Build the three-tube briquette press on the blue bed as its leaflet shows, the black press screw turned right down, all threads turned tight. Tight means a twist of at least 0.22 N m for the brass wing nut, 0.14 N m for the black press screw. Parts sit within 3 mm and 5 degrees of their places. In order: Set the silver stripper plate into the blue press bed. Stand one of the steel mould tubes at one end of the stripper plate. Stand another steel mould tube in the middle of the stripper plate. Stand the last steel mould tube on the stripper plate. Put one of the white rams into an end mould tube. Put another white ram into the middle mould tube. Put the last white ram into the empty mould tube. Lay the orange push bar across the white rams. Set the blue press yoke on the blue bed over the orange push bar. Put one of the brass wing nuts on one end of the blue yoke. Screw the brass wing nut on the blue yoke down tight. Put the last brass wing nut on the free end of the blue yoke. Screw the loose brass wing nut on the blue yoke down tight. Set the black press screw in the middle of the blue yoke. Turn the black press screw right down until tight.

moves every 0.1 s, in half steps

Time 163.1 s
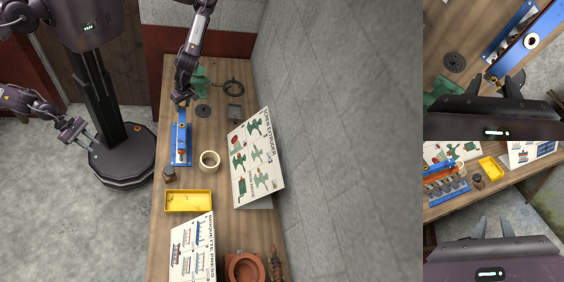C556 R408743387566571475464500407031e311640388 L495752456500600500429500429052e512649519

L500498502500400500500
L500500502500400500500e498514504
L500500502500398500500
L500498502500398500500
L498500504500400500500
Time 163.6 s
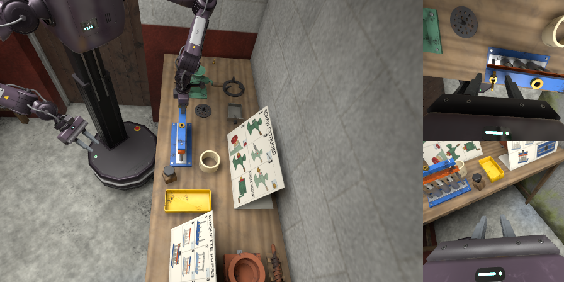C556 R408743387566571475464500407031e311640388 L495752456500600500520500402052e511654522

L498500502500400498500
L500498502500398498500e498510502
L500498502498398500500
L500500502498398500500
L498500504500400500500e498508498
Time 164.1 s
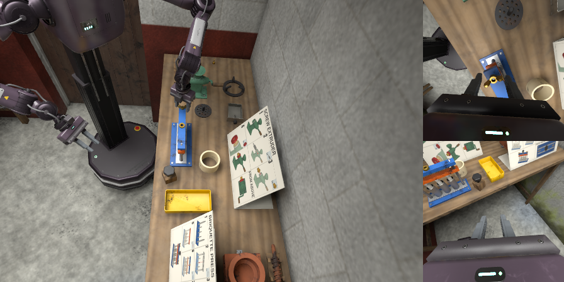C556 R408743387566571475464500407031e311640388 L495752456500600500592500462052e510659524

L500498502500400500500e500498494
L498498502500422500500
L498500502500464500500
hold
hold
L500498504500500500460
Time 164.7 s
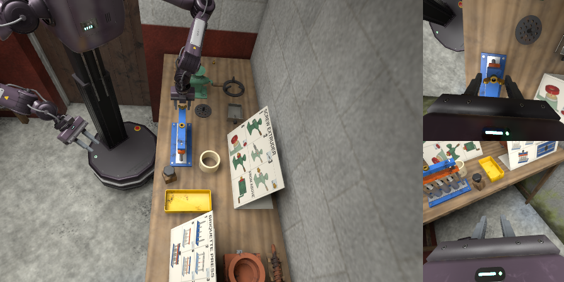C556 R408743387566571475464500407031e311640388 L494752456500600500600500506052e510659523

L500498502500500500460
L500498502498500500460
hold
hold
L500500502500500500460
L500500502500500500490
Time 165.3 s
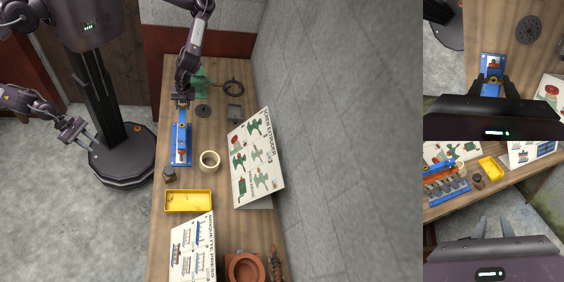C556 R408743387566571475464500407031e311640388 L495752456500600500600500506043e510659524

L500500502500500500490
L500500502500500500490
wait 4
L500500502500544500500e504486492
L498500502500588500500
L498500502500602500500
L498500502502602500500
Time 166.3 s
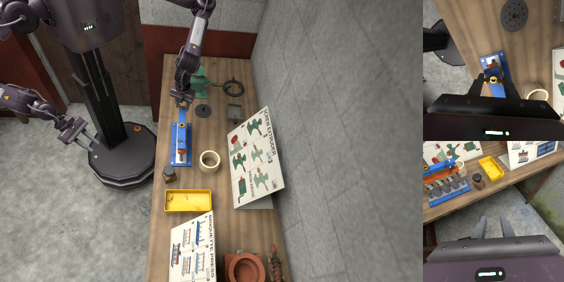C556 R408743387566571475464500407031e311640388 L495752456500600500589500455043e511656523

L498500502502602500500
L498500502500602500500
L498500502500602500500e504476488
L498500502500602500500
L498498502500602500500
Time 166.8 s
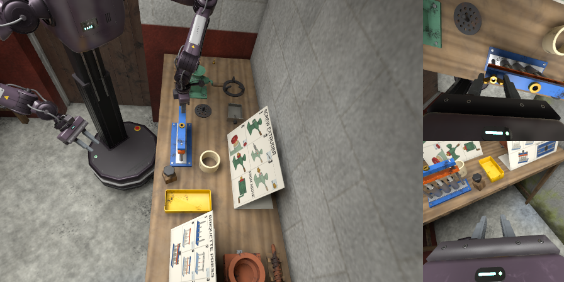C556 R408743387566571475464500407031e311640388 L495752456500600500511500401043e512651520

L498498502500602500500
L498498502502602500500
L498498502502602500500
L498498502500602500500e501478482
L498498502500602500500
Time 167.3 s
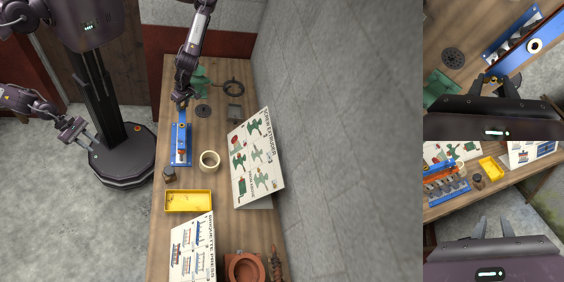C556 R408743387566571475464500407031e311640388 L495752456500600500424500436043e512646518

L500498502500604498500
L500498502500602498500
L500498502500602498500
L500498502500602498500e499472480
L500498502500602498500
